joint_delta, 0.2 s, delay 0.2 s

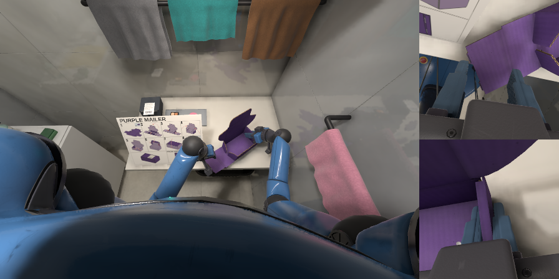R joints 7 8 85 39 -74 -56, 576 -145 26, 41 55 -73, 72 -68 -11, 13. L joints -26 -11 131 5 -103 46, 366 58 108, 23 -20 -95, 29 -92 26, 50. Torso joints 754. Base. Camera 93 11 801, 47 7 -88, 15 -99 0

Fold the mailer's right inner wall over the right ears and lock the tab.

R535571390550474523491 L539414498504622699500 B500500500
